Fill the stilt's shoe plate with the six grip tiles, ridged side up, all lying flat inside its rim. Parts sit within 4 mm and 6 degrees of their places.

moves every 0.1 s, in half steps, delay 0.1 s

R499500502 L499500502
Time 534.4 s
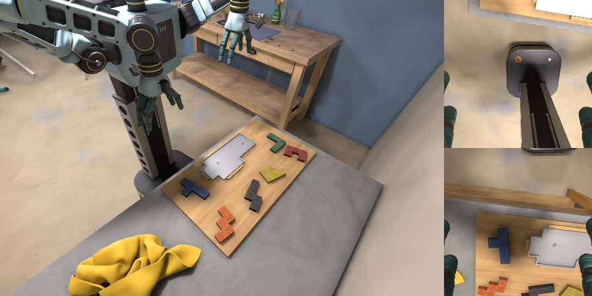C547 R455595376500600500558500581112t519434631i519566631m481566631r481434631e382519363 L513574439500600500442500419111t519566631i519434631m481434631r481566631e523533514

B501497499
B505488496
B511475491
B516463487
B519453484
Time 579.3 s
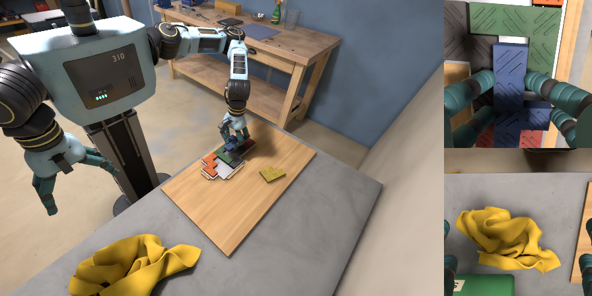C547 R425595312500600500569500573112t519434631i519566631m481566631r481434631e351519310 L513642395498600492424503565022t519512629i519474631m481472631r481537631e510576475

hold
hold
hold
L498500499
L497498498
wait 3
L497502501
L497506501
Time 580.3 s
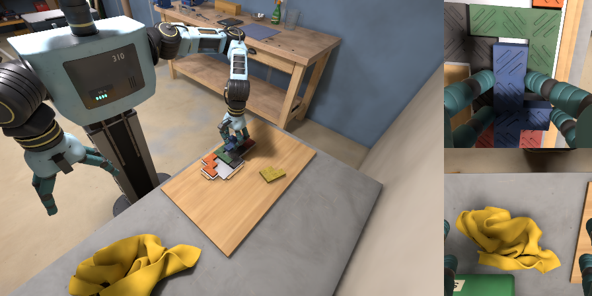C547 R425595312500600500569500573112t519434631i519566631m481566631r481434631e351519310 L513642395498600493424503564022t519512629i519474631m481472631r481537631e511576474

L497510501
L497512501
L497510501
L497508501
L497506501
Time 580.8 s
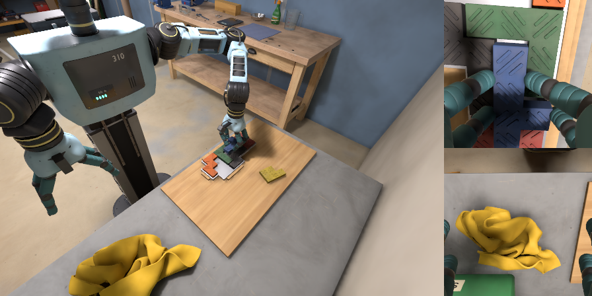C547 R425595312500600500569500573112t519434631i519566631m481566631r481434631e351519310 L513644395498600493424503564022t519512629i519474631m481472631r481537631e511577474

L497504501t500498499
hold
L499500502
hold
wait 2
L497500501i500511497m500512497r500483497
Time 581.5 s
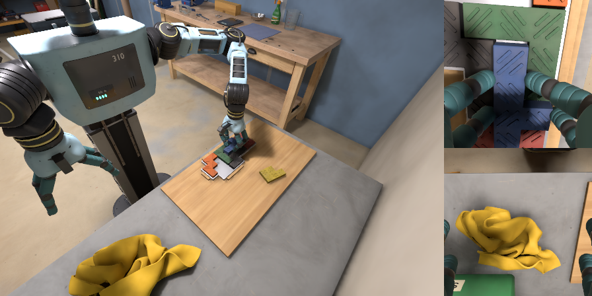C547 R425595312500600500569500573112t519434631i519566631m481566631r481434631e351519310 L513645395498600493424503564023t519513629i519474631m481472631r481537631e511577474

Lt500499500i500504500m500504500r500494500
Lt500501500i500499500m500499500r500501500
L497498501t500503500i500497500m500497500r500503500
L499482502t500505500i500495500m500495500r500504500
L501462498503498499500t500509501i500498500m500498500r500501500
L515448488507486500500t500517502i500491500m500491500r500508500
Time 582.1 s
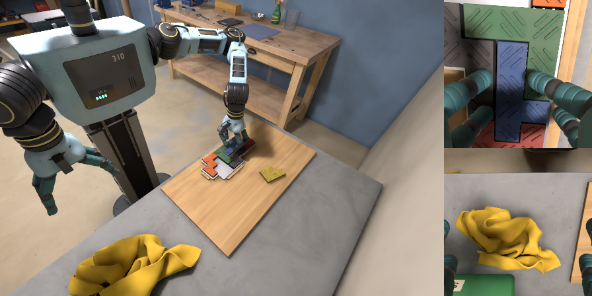C547 R425595312500600500569500573112t519434631i519566631m481566631r481434631e351519310 L513644395498600493424503564031t519517629i519470631m481468631r481541631e511577474

L533446472510470499500t500528502i500480500m500480500r500519500
L561462447510442499500t500530501i500476500m500476500r500524500
L587480426510418499500i500483500m500484500r500515499
L609494409507400500500t500511500r500503499
L616500402504392498500t500504500r500495500e523516378
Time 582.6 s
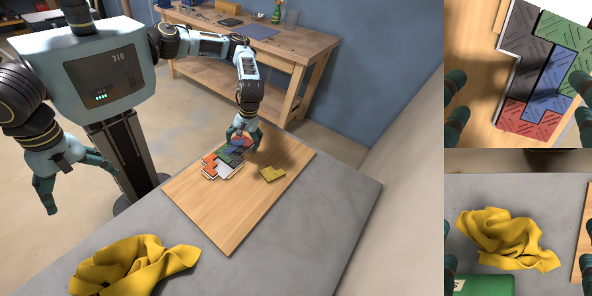C547 R425595312500600500569500573112t519434631i519566631m481566631r481434631e351519310 L527635383498600500403499525090t519553631i519447631m481446631r481562631e516580458

L613502405501392496500r500492500
L602504414501400496500
L582510434498422496500
L557518454498444496500
L533524476499470494500
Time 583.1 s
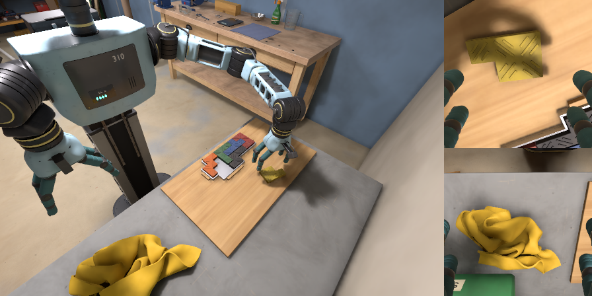C547 R425595312500600500569500573112t519434631i519566631m481566631r481434631e350519310 L547637366498600501408498461092t519554631i519446631m481445631r481554631e518581438

L514526490499486494500
L503520499
hold
L499502502
hold
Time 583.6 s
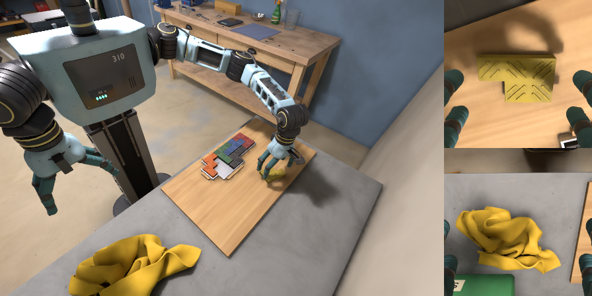C547 R424595312500600500569500573112t519434631i519566631m481566631r481434631e350519310 L550641364500600500412500453092t519554631i519446631m481445631r481554631e517583433

hold
L500514500
L502530501
L501540503
L501538503t500495500i500505500m500505500r500495500
L499528502t500489500i500511500m500511500r500489500
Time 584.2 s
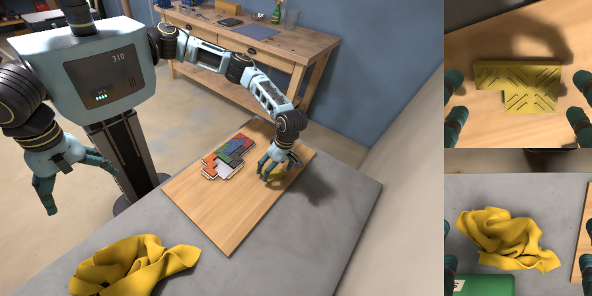C547 R425595312500600500569500573112t519434631i519566631m481566631r481434631e350519310 L550646364500600500412500453092t519554631i519446631m481445631r481554631e516584432

L499516502t500489500i500511500m500511500r500489500
Lt500489500i500511500m500511500r500489500
Lt500503500i500499500m500511500r500502500
Lm500511500
Lm500511500
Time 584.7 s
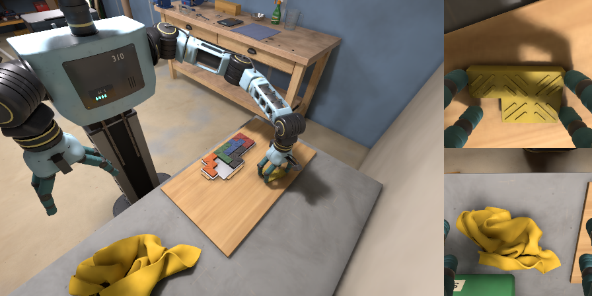C547 R424595312500600500569500573112t519434631i519566631m481566631r481434631e350519310 L550649363500600500412500453081t519547631i519450631m481461631r481547631e516585432

Lm500512500
Lm500512500
L496498502m500513500
Li500501500
Lt500495500i500509501m500505498r500492500
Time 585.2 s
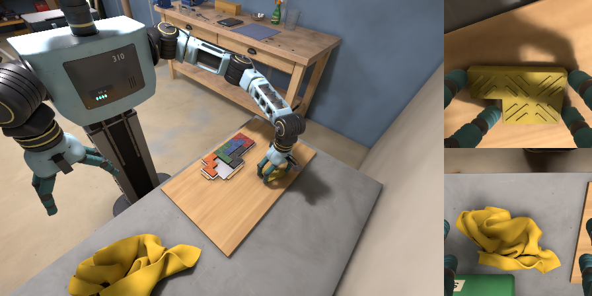C547 R424595312500600500569500573112t519434631i519566631m481566631r481434631e350519310 L550649364500600500412500453083t519550631i519450631m481478632r481549631e516585432

Lt500490500i500516500m500509496r500485500
L499486502t500487500i500520499m500512494r500480499
L499468502m500513495r500482500
L491450503500490500500i500519500
L478442504501476503500t500490500
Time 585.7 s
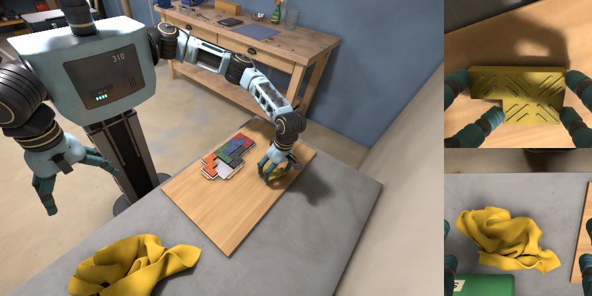C547 R425595312500600500569500573112t519434631i519566631m481566631r481434631e350519310 L550646364500600500412500453077t519547631i519453631m481480630r481546631e516585432

L456450505502452504500
L435466507501428506500m500512496
L417482510504406505500
L406492512504394505500
L400496513504386505500
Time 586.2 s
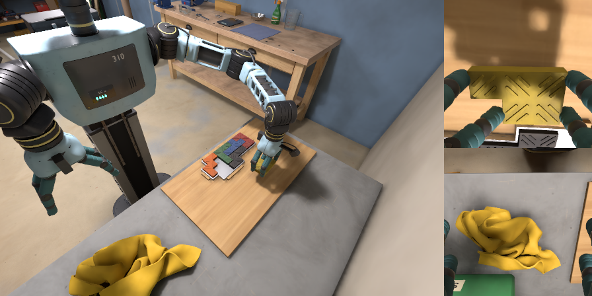C547 R425595312500600500569500573112t519434631i519566631m481566631r481434631e350519310 L538638365498600500443499418077t519547631i519453631m481480630r481546631e517583438

L397500514506384506500
L396500512506384506500
L397500511508384506500
L400500510508388506500
L407498510508394506500
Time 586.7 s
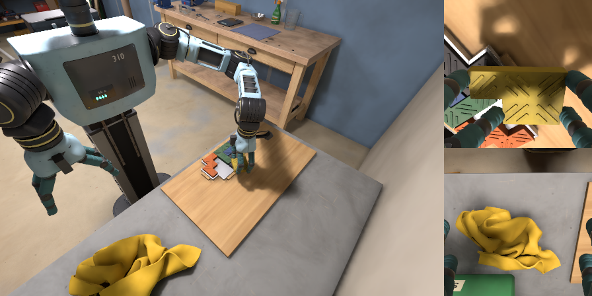C547 R424595312500600500569500573112t519434631i519566631m481566631r481434631e351519310 L514638368495600501534503406077t519546631i519453631m481480630r481546631e516588444

L423502511508412506500
L442506507506434506500
L463514505504460505500
L482522502503480507500
L492520502
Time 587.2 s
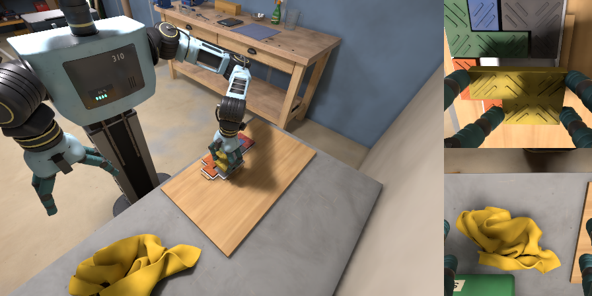C547 R424595312500600500569500573112t519434631i519566631m481566631r481434631e351519310 L503640369491600502573508432077t519546631i519453631m481480630r481546631e515591444

hold
L499504502
hold
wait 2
L498502503500502500500
L498506503
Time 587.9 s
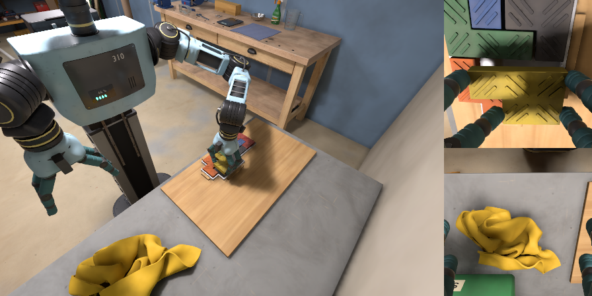C547 R424595312500600500569500573112t519434631i519566631m481566631r481434631e351519310 L503642369489599502573509432077t519546631i519453631m481480630r481546631e515591444

L498510503
L499510502m500511496
L499510502
L499510502
L499510502
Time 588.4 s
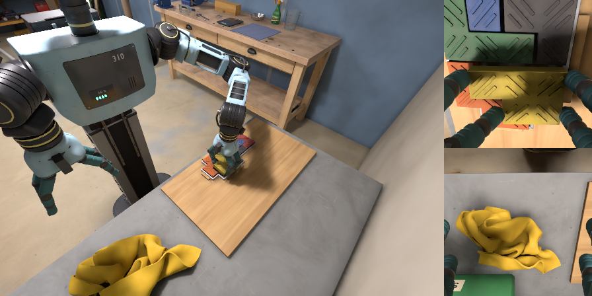C547 R424595312500600500569500573112t519434631i519566631m481566631r481434631e351519310 L503644369489599502573509432077t519546631i519453631m481480630r481546631e514592445

L499508502
L499506502
hold
hold
hold
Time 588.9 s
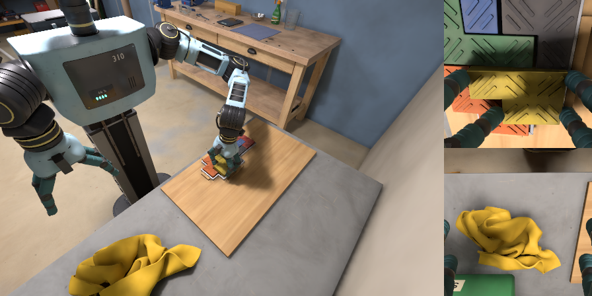C547 R424595312500600500569500573112t519434631i519566631m481566631r481434631e351519310 L503646369489599502573509432077t519546631i519452631m481480630r481546631e514593445

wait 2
Lt500495500i500510500m500505498r500492500
L497500501t500501500i500501500m500501500r500501500
Lt500502500i500498500m500498500r500502500
L499496502t500504500i500496500m500496500r500504500
L499478502t500508500i500491500m500484500r500508500
L501452503t500502500i500497500m500483500r500502500
L506422509499500497500t500511500i500488500m500468501r500512500
L516402520498500492500t500513500i500488500m500467500r500513500
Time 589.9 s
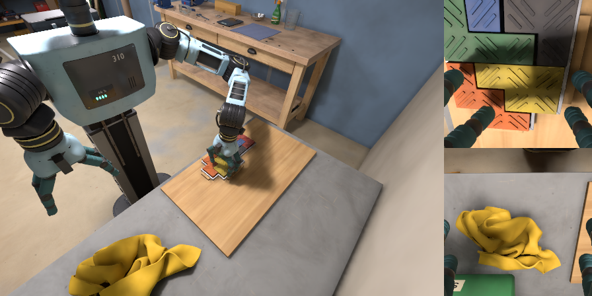C547 R425595312500600500569500573112t519434631i519566631m481566631r481434631e351519310 L503643370489599502573509432091t519553631i519446631m481468631r481553631e515592445

L532390538497500486500m500474500
L546388557498500482500
L555400565498500484500t500501500
L553422564r500501500
L538452544
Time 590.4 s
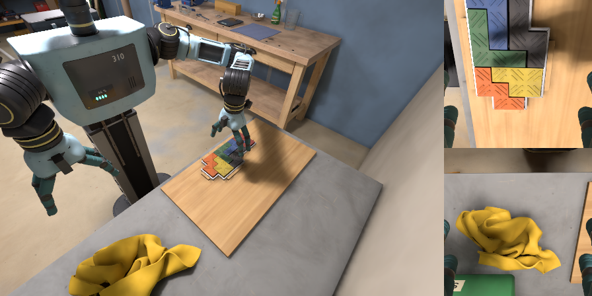C547 R424595312500600500569500573112t519434631i519566631m481566631r481434631e351519310 L510620378499600499573500432111t519566631i519434631m481435631r481566631e517582452

hold
hold
hold
hold
hold
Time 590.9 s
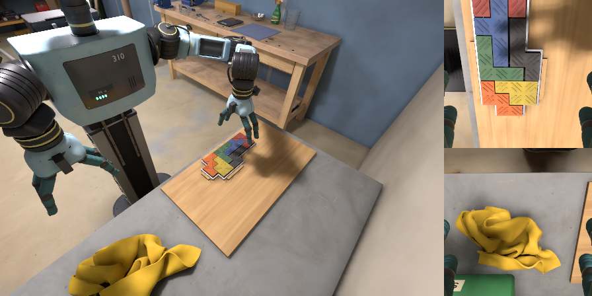C547 R425595312500600500569500573112t519434631i519566631m481566631r481434631e351519310 L515615383500600500573500432111t519566631i519434631m481434631r481566631e517579457

hold
hold
L499498502
hold
hold
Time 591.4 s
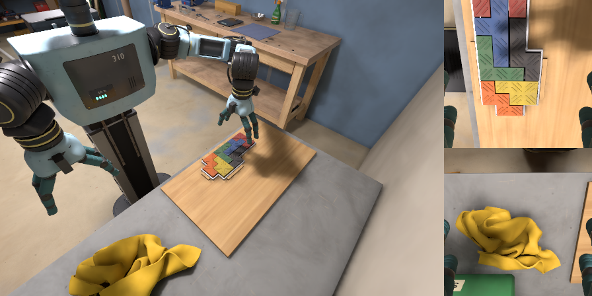C547 R425595312500600500569500573112t519434631i519566631m481566631r481434631e351519310 L515614383500600500573500432111t519566631i519434631m481434631r481566631e517579457

hold
hold
hold
hold
hold
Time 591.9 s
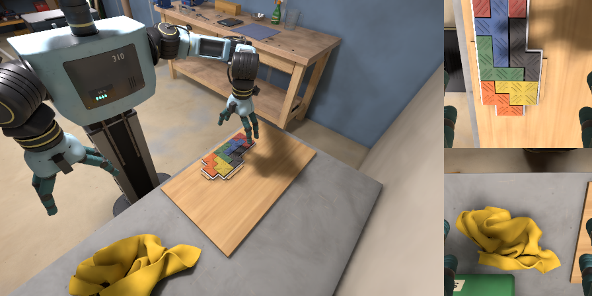C547 R425595312500600500569500573112t519434631i519566631m481566631r481434631e351519310 L515614383500600500573500432111t519566631i519434631m481434631r481566631e517579457

done
